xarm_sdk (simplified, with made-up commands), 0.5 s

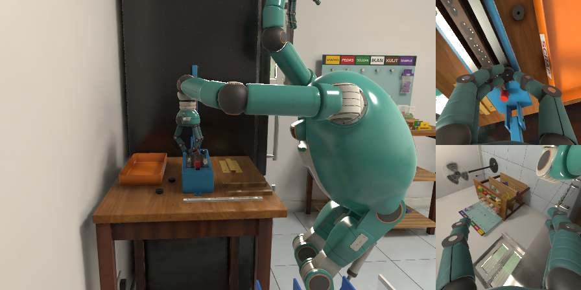R 120 -243 624, -49 -50 -71, 70 26 -66, 126, tips 0 -75 146, 12 74 147, -12 74 147. L 572 56 100, 0 1 -100, 96 -29 -1, 15, tips 0 17 144, 12 -15 145, -12 -15 145. Base. Camera 386 1253 381, 6 -97 -21, -100 -7 1
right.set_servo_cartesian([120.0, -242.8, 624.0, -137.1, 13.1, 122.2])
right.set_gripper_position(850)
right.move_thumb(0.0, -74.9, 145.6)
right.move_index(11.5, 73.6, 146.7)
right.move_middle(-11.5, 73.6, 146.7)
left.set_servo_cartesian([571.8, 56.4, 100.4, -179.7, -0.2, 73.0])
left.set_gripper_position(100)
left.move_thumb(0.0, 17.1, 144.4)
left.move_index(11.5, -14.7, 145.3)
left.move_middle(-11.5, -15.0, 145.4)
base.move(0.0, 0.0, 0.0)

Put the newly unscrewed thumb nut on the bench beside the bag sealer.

right.set_servo_cartesian([119.4, -242.8, 624.1, -137.2, 13.2, 122.2])
left.set_servo_cartesian([570.6, 58.2, 103.5, -179.8, -0.2, 138.4])
left.set_gripper_position(1)
left.move_thumb(0.0, 4.7, 139.5)
left.move_index(11.5, -7.1, 142.5)
left.move_middle(-11.5, -6.7, 142.5)
